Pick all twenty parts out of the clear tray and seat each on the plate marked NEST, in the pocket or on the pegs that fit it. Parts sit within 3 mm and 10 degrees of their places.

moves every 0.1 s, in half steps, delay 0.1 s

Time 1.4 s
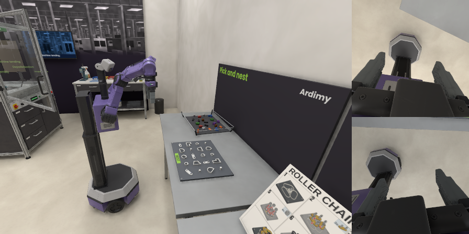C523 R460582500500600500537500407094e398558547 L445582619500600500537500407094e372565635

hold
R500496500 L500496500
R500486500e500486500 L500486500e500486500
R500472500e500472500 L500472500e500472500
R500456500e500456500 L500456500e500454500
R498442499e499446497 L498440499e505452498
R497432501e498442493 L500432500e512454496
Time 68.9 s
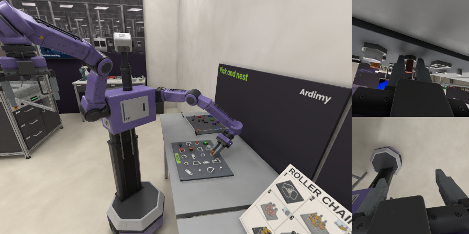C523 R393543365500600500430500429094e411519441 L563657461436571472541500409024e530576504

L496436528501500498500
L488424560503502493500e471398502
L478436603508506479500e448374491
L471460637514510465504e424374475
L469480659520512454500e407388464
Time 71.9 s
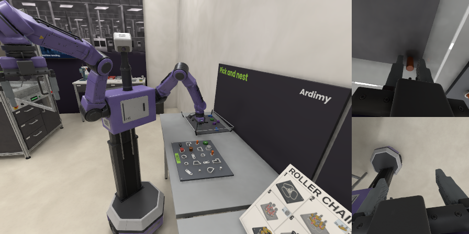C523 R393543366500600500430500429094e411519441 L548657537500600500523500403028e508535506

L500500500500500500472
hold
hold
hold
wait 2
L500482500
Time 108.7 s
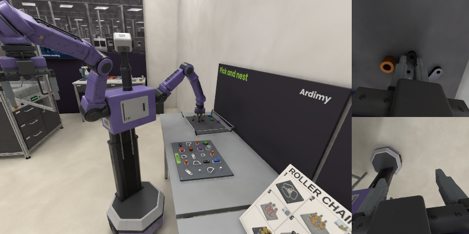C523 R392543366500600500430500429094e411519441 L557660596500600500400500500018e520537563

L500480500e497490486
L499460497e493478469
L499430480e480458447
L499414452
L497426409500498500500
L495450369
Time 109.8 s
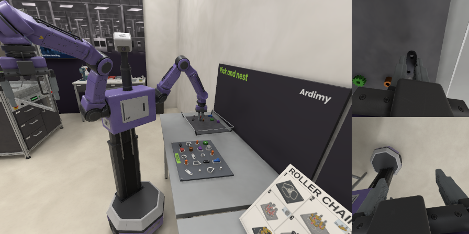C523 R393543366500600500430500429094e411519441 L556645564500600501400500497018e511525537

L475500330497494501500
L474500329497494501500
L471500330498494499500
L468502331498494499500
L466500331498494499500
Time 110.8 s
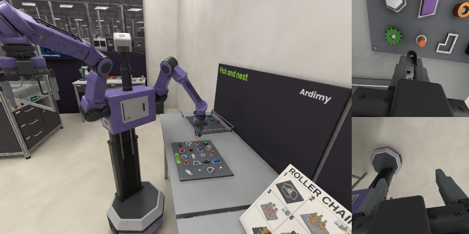C523 R392543365500600500430500429094e411519441 L544645497500600501401501488018e489527503

L452506336497494501500e508512486
L453518345e521522480
L455528361e529530475
L466534393e533532476
L476532424496498499500e531528482
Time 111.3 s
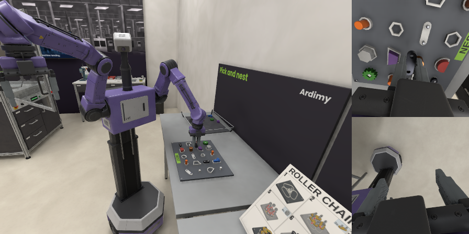C523 R392543366500600500430500429094e411519441 L534648465500600501401500485018e490530498

L489522457
hold
hold
hold
hold
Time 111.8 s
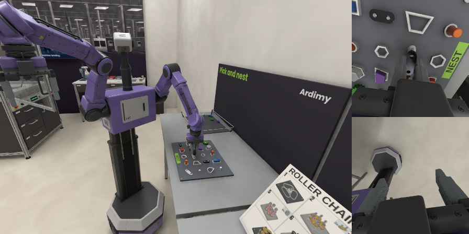C523 R392543366500600500430500429094e411519441 L531652455500600500401500484018e494534496

L500512500
L500522500
L499530502
L500528500
L500524500
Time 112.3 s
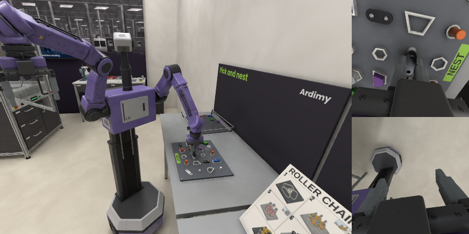C523 R392543366500600500430500429094e411519441 L531656455500600500401500484018e495535495

L500520500
hold
L500506500
hold
hold
L500502500502500501511
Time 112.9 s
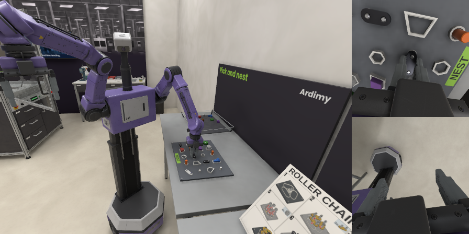C523 R392543366500600500430500429094e411519441 L531659455500600500401500484018e496537494

hold
hold
hold
L499490502
L499472502
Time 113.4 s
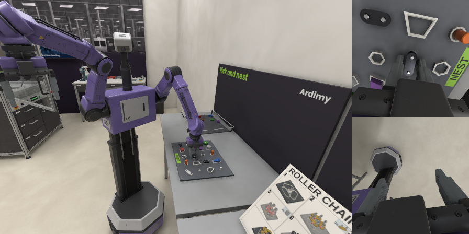C523 R392543365500600500430500429094e411519441 L531659455500600501401500484029e496538493

L503448514
L511426538
L521428574498496499500
L533446615499492502500
L539472644499486502510
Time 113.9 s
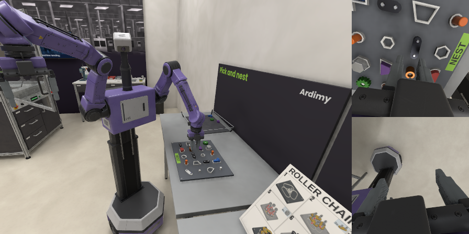C523 R392544365500600500430500429094e411519441 L533648462501600500401501484029e494531500

L543490660501482503500
L544500665502480501500e522472577
L544502665502478501500e521478574
L541502666503476499500
L541500666501476498500
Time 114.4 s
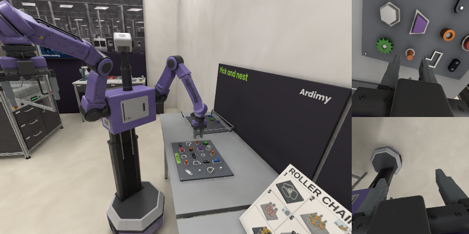C523 R393543366500600500430500429094e411519441 L542646494500600500404499471039e499523517

L541500666501476498500
L543500667502476501500
L543502667502476501500
L543502667502476501500
L541502668503476499500
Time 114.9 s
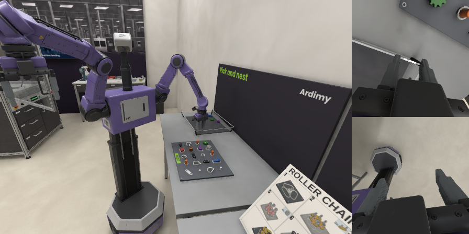C523 R392543366500600500430500429094e411519441 L551645527499600499410499455039e504521534

L541500668503476499500
L540500670503476499500e526516551
L540500670503476499500e532522527
L540500670503476499500e541528516
L541500668503478499500e545536522
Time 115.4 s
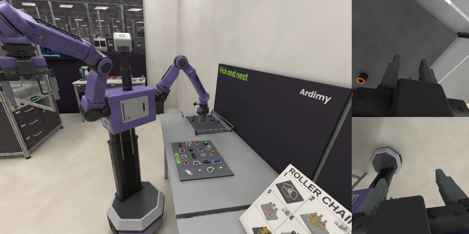C523 R392543366500600500430500429094e411519441 L559646560500600499419499441039e509524548

L540504663503480499500e550544532
L536510657503484499500e549550540
L530516634
L523518603503494499500
L514516565
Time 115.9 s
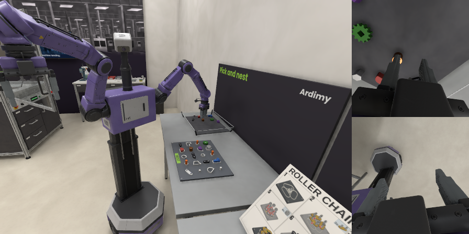C523 R393543366500600500430500429094e411519441 L566647591500600499427499432039e518532555

L509508533
hold
hold
hold
L500500500
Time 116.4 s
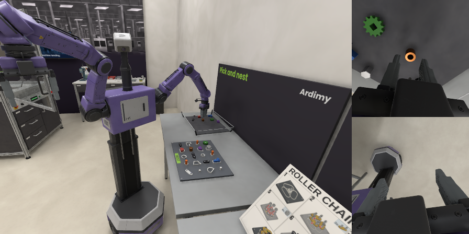C523 R392543365500600500430500429094e411519441 L567649597500600500427500431039e520536560

L500502500
L500512500
L498524499
L498536499
L500542500
L500538500
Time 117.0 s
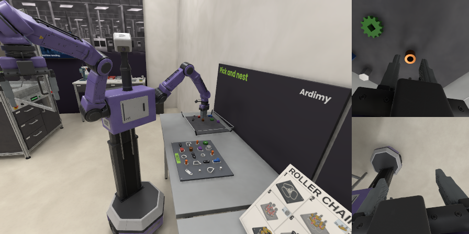C523 R392543365500600500430500429094e411519441 L567652597500600500427500431039e521537560

L500530500
L500518500
hold
hold
L500500500500500500462
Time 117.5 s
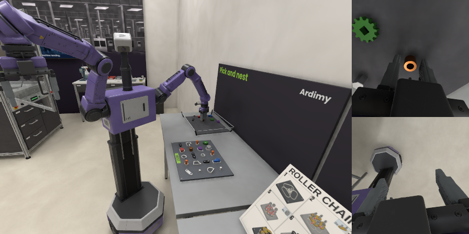C523 R392543366500600500430500429094e411519441 L567658597500600500427500431039e523540562

hold
hold
hold
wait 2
L500480500
L499460497
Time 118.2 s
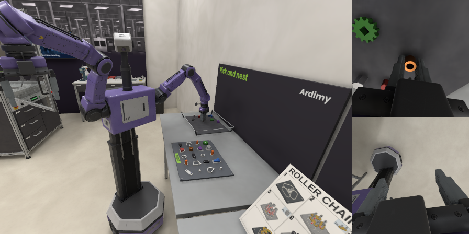C523 R392543366500600500430500429094e411519441 L567658597500600500427500432023e524540562

L500430478
L499414452
L498424409
L500450371
L500478344499502502500e480468402
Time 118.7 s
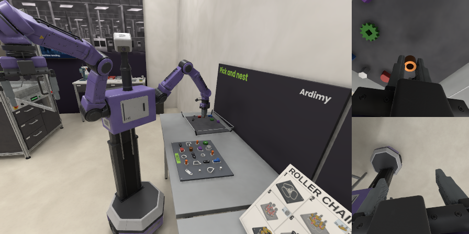C523 R392543366500600500430500429094e411519441 L567645589501600500427501431023e518532556

L500492333
L501498331
L499500330499502502500
L499500330
L498500328498504499500
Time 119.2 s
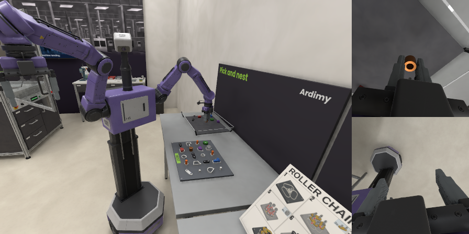C523 R393543366500600500430500429094e411519441 L568643555500600501427500432023e514527536

L500500328498504499500
L500502328e474510413
L500502328e474518411
L500500328497502501500e475522413
L500500328
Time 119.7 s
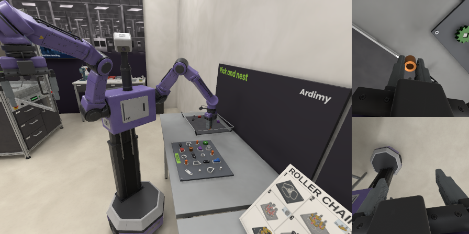C523 R392543366500600500430500429094e411519441 L567643521500600501425501434023e508528517

L500500328497504501500
L501500329
L502500327498504499500
L501500329
L500500328
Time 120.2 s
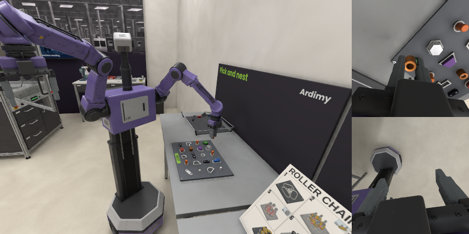C523 R392543366500600500430500429094e411519441 L567643487500600501424500435023e504534502

L500500328500502500500e494562438
L500500328
L500504328498504499500e517574455
L501508331
L503518342
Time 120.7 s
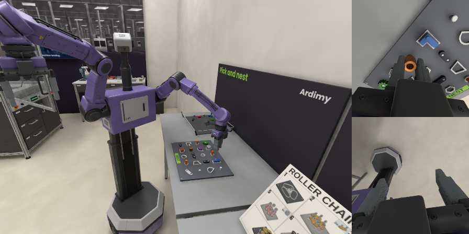C523 R392543365500600500430500429094e411519441 L567643452500600501423501436023e503547490

L503528360
L501536391
L501536425
L502524460498500499500
hold
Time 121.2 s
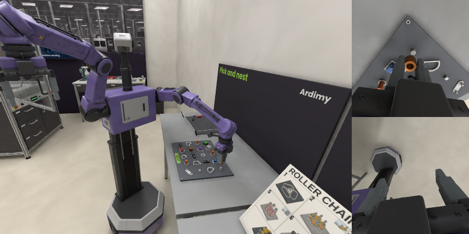C523 R393543365500600500430500429094e411519441 L567649428500600501422500437023e509567484

hold
hold
hold
hold
L500510500
L500520500
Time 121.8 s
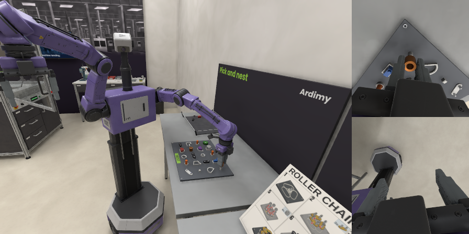C523 R392543365500600500430500429094e411519441 L567650426500600500422500437023e510571484

L500526500
L501526498
L501522498
L500522500
L500518500
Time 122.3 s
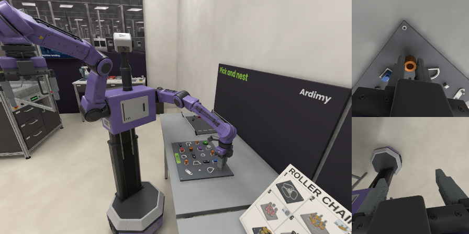C523 R392543365500600500430500429094e411519441 L567654426500600500422500437023e511574484

L499516502
hold
L500506500
hold
L500502500
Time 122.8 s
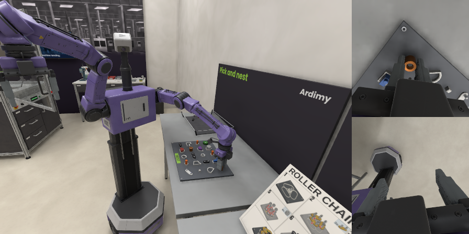C523 R392543366500600500430500429094e411519441 L567657426500600500422500437023e511576484

hold
hold
L500502500500500500511
hold
hold
hold
